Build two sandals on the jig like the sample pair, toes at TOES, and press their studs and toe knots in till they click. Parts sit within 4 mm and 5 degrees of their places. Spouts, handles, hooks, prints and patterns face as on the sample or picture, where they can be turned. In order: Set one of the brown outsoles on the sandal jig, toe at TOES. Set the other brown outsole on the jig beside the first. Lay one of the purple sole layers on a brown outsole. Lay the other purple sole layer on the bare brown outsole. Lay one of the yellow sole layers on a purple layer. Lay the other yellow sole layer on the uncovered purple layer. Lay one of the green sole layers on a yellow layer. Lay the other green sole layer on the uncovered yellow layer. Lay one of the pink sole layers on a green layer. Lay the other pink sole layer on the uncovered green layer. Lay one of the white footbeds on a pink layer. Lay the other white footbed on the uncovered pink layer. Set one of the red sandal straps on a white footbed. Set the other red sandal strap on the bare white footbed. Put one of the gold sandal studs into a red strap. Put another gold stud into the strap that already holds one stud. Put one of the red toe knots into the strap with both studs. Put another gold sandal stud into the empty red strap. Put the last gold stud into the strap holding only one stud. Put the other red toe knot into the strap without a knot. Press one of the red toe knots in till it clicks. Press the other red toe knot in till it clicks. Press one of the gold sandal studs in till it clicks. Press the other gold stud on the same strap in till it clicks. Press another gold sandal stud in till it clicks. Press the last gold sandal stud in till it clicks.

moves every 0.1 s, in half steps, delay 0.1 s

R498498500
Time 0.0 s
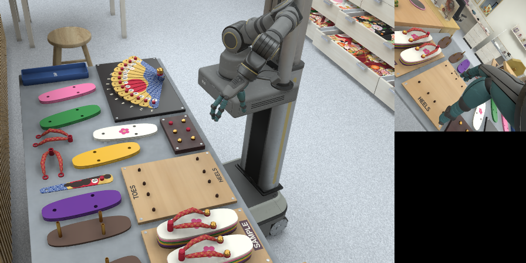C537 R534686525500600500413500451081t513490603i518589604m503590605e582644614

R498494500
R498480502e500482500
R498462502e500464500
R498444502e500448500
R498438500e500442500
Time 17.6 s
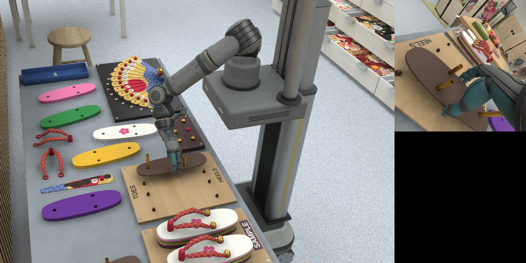C537 R492739527498600497533498406068t513500605i518580606m503581606e540642559

R498528500
R498522502
R500514502
hold
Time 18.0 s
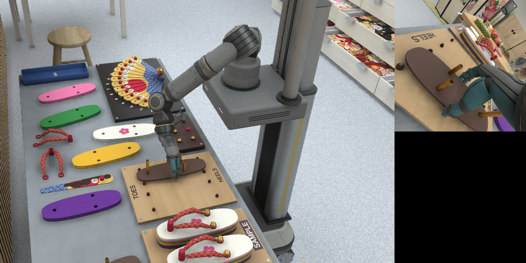C537 R492743527498600497533498406068t513500605i518580606m503581606e539645558

hold
hold
R498498502t501504500i499496500m500499499
hold
Rt501503500i499497500
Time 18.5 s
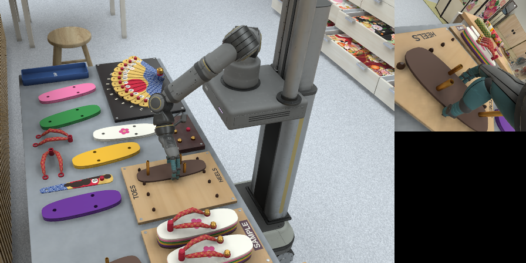C537 R492743527498600497533498406068t513500605i518580606m503580605e539645558

Rt500501500i500499500m500500501
Rt499500500i501501500m500501501
Rt499499501i501502501m500502501
Rt499498500i500502500m500502500
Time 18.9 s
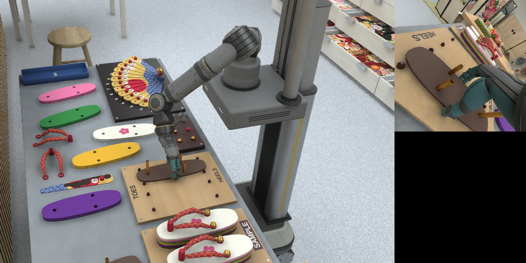C537 R492743527498600497533498406069t513499604i518581605m503581606e539645558

Rt500498500i500502500m500503500
Rt500494499i500505499m500506500
Rt500493499i500505499m500506500
Ri500504499
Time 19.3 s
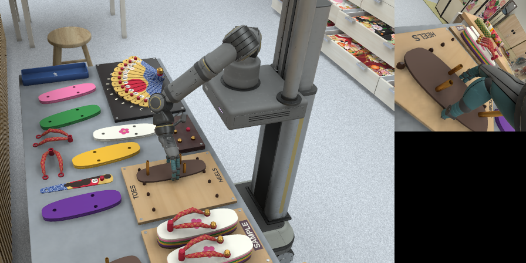C537 R492743527498600497533498406080t512494604i518586605m503586606e539645558

Rt500497499m500502499
hold
hold
hold
hold
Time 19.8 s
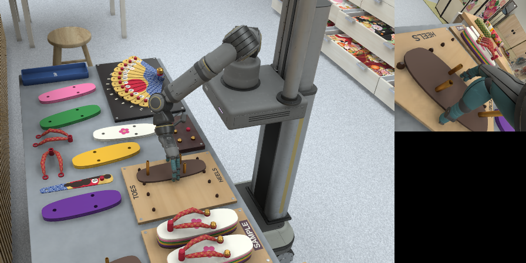C537 R492743527498600497533498406081t512489603i518589604m503589605e539645558

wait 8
R498496502
R498484502e510496500
R498464502e522492500
R500436502
R498412498
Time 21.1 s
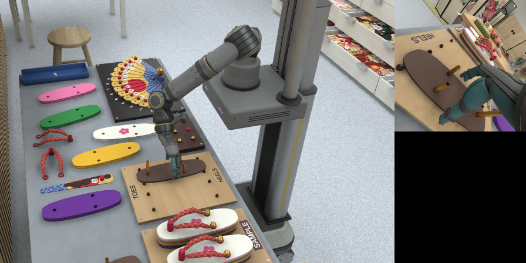C537 R492739527498600497533498406081t512489603i518589604m503589605e542644558

R492394487500494500500
R483392470500488500500
R468410440500476498500
R452434417502468498500
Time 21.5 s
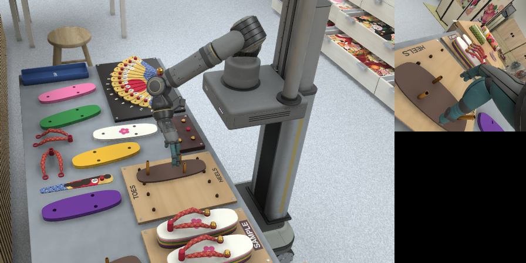C537 R490725524498600497536498407081t512489603i518589604m503589605e544639561

R445464404501464496500
R446488406503464495500
R459504424501470496500
R471512446500478498500
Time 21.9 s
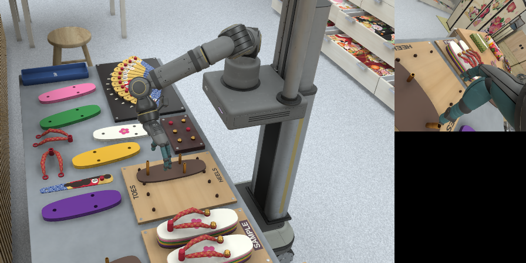C537 R482719508500600499554499416081t512489603i518589604m503589605e532648559

R485512468
R491506485498494500500
hold
hold
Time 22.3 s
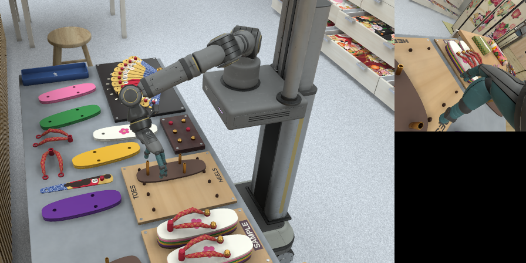C537 R480721504501600499559498419081t512489603i518589604m503589605e528652559

hold
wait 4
B501501500
B505506500
B511514500
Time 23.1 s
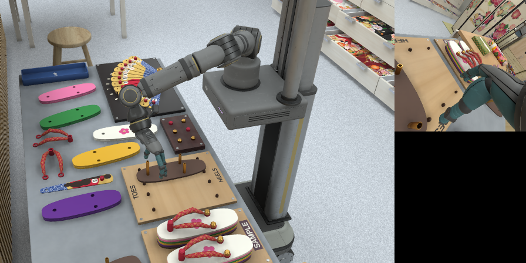C537 R479721504501600498559498419081t512489603i518589604m503589605e527652558

B518523500
B525532500
R498502498 B531539500
B536546500
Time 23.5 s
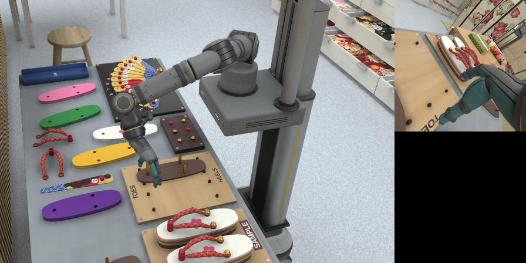C537 R474721489501600498559498419081t512489603i518589604m503589605e522652544

B540551500
B543554500
B544555500
B544556500
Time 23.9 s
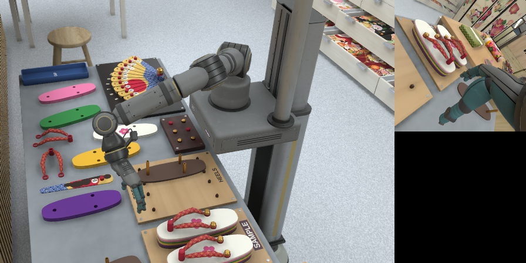C537 R465721463501600498559498419081t512489603i518589604m503589605e513652518

B543555500
B541552501
B537547501
B533541500
